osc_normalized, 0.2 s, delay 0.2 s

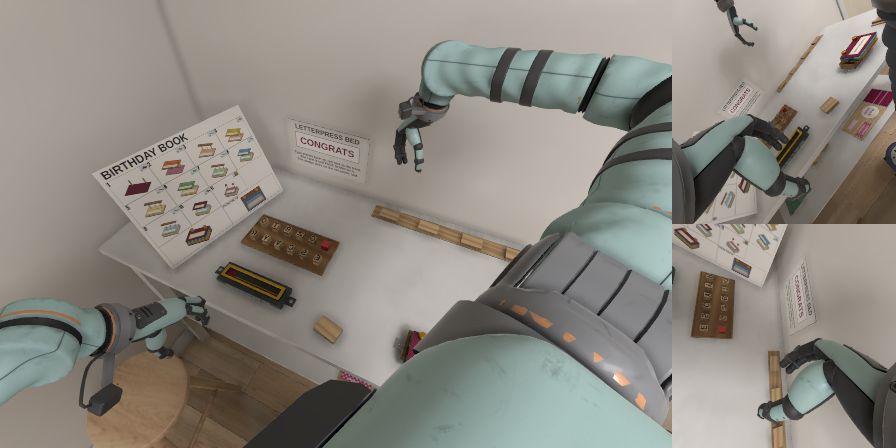R 353 -509 1120, -37 14 -92, 86 -32 -39, 54, tips 12 6 105, 18 73 105, 4 73 106. L 352 14 1032, 0 0 -100, -27 96 0, 53, tips 13 -7 104, 18 -72 106, 3 -72 105. Base. Head -40 49. Camera 60 -54 1522, 49 -42 -76, -64 -77 1

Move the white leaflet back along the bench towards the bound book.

[0.000, 0.000, 0.000, 0.000, 0.000, 0.000, -0.34, 0.000, 0.000, 0.000, 0.000, 0.000, 0.000, 0.000, 0.000, 0.000, -0.002, -0.001, 0.001, 0.000, 0.000, 0.000, -0.32, 0.000, 0.000, 0.000, 0.000, 0.000, 0.000, 0.000, 0.000, 0.000, 0.201, 0.092, 0.191, 0.000, 0.000]
